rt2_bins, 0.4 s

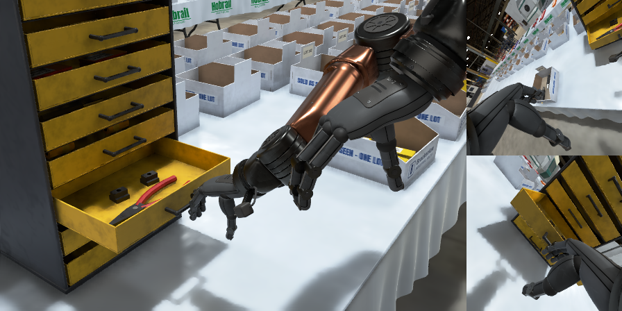R 521 -365 171, 12 -12 -99, 70 -69 17, 64, tips 12 1 104, 18 78 106, 3 77 106, -10 79 102. L 428 -27 427, 0 0 -100, -100 0 0, 81, tips 13 10 103, 18 -89 104, 3 -89 105, -11 -90 102. Camera 608 373 664, -15 -89 -44, -99 16 1

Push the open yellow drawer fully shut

0 164 91 127 128 128 128 50 128 128 128 128 128 128 129 128 127 128 128 128 128 128 128 128 128 128 0 128 128 128 128 128 128 128 128 128 128 128 128
